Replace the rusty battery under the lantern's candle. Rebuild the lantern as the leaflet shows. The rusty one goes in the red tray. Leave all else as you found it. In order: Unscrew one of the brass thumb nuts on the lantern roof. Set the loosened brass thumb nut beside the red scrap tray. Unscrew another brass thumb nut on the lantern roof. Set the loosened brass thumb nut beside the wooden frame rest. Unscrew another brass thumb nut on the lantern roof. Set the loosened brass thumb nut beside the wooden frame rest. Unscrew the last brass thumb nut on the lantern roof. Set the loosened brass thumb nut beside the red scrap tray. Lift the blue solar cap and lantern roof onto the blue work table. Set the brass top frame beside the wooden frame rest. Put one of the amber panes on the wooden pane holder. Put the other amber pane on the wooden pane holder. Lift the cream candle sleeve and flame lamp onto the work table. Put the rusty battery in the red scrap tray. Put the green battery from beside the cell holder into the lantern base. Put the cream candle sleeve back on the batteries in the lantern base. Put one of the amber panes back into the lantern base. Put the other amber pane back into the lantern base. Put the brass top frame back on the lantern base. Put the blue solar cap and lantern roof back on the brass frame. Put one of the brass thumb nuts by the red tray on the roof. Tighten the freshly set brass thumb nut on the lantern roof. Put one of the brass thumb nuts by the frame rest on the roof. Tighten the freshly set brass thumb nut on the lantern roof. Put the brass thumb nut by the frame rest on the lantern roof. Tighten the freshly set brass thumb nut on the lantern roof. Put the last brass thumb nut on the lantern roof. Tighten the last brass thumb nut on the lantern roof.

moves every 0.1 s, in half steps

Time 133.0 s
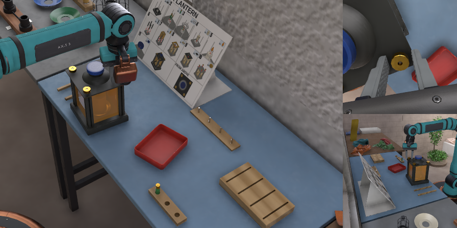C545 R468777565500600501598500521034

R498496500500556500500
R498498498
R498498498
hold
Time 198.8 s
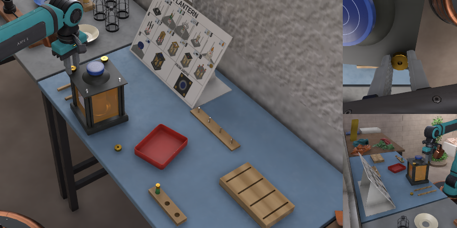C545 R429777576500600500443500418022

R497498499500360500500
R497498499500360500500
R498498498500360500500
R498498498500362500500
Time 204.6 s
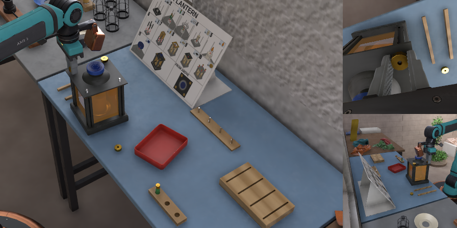C545 R428777576500600500440500580022

R498498499500358500500
R499498499500358500500
R499498498500358500500
R499498498500358500500
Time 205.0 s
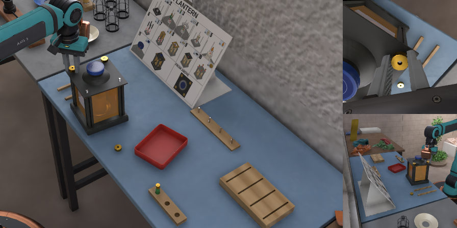C545 R428777576500600500401500511022

R498498498500360500500
R498498498500358500500
R498498499500358500500
R498498499500358500500
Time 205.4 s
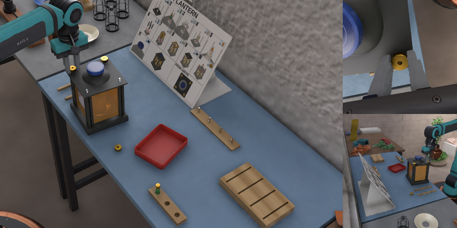C545 R428777576500600500424500435022

R498498499500360500500
R499498498500360500500
R499498498500358500500
R498498499500358500500
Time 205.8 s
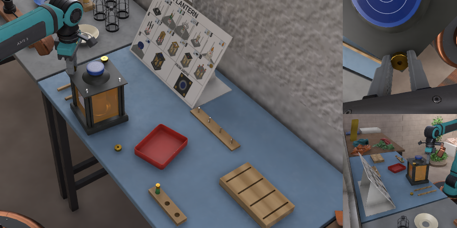C545 R428777576500600500495500400022

R498498498500358500500
R498498498500372500500
R498498499500412500500
hold
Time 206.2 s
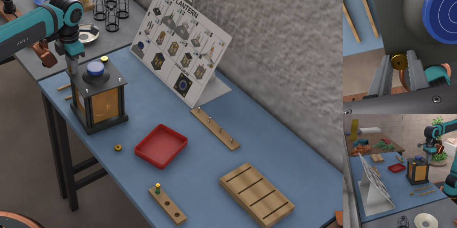C545 R428777576500600500563500422022

hold
R499498499
hold
R499498499500500500512
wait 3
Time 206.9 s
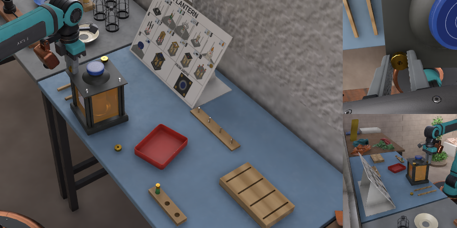C545 R428777576500600500568500426022

hold
hold
hold
R499498499500532500500
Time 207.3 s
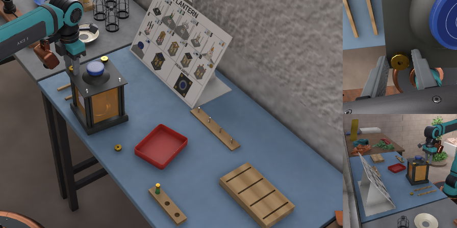C545 R428777576500600500567500426034

R499498499500576500500
R498498499500616500500
R499498497500634500500
R499498497500640500500
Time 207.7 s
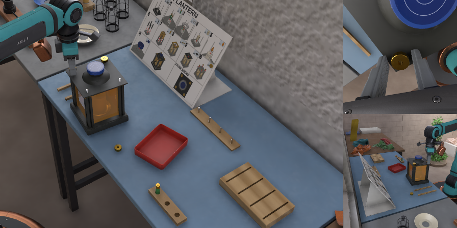C545 R428777576500600500511500401034

R498498498502642500500
R498496498502642500500
R498496498502642500500
R499498498500642500500
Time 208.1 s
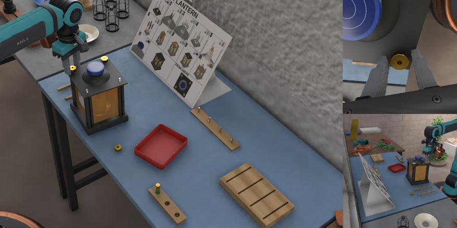C545 R428776576500600500435500424034

R499498498500642500500
R499498499500642500500
R498498499500642500500
R499498497500640500500
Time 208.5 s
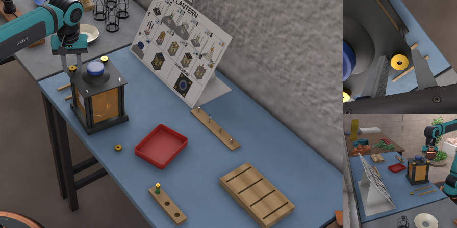C545 R428777576500600500400500496034

R498498498500640500500
R498498498500640500500
R498498499500642500500
R499498498500642500500
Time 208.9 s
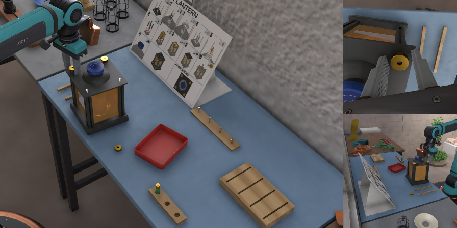C545 R428777576499600500428499570034

R499498498500642500500
R498498499500642500500
R498498499500642500500
R500498500500642500500
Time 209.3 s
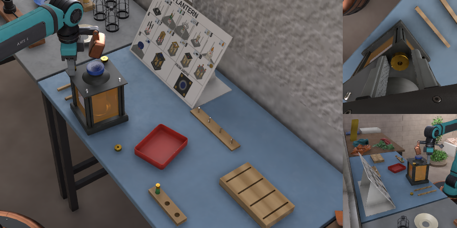C545 R428777576499600501502499600034

R500498498498640500500
R500498498498640500500
R499498498500612500500
R497498499500570500500
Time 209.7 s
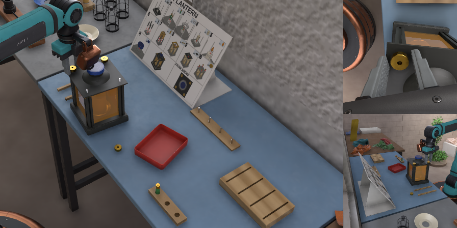C545 R428777576500600501569500573034

hold
R499498499
hold
hold
R499496499500500500466
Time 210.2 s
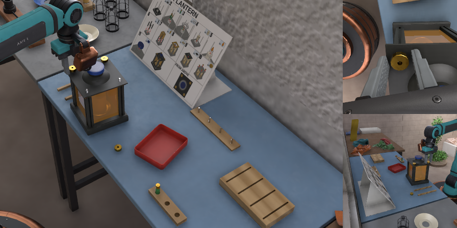C545 R428777576500600500574500567034

hold
R499498499
hold
R499498499500488500500
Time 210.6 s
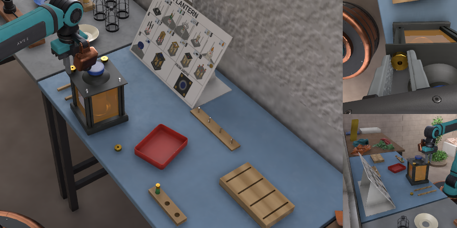C545 R428777576500600500574500567022

R499498499500448500500
R499498499500404500500
R499496499501372499500
R499496498502360499500
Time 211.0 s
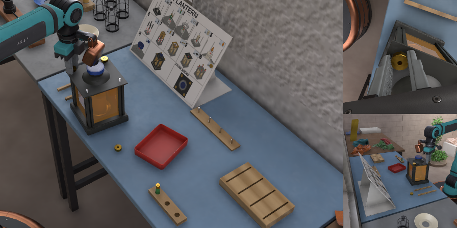C545 R428777576500600500530500595022

R499496498502358499500
R498496498500356498500
R498496498500356498500
R498496498500356498500
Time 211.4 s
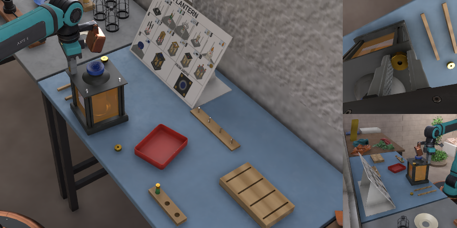C545 R428777576500600500450500587022

R498496499500356500500
R498496499500356500500
R499496499500354500500
R499496498500354500500
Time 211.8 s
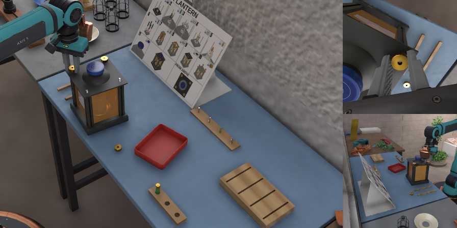C545 R428777576500600500402500521022

R499494498500356500500
R498494498500356500500
R498494498500356500500
R498494499500356500500
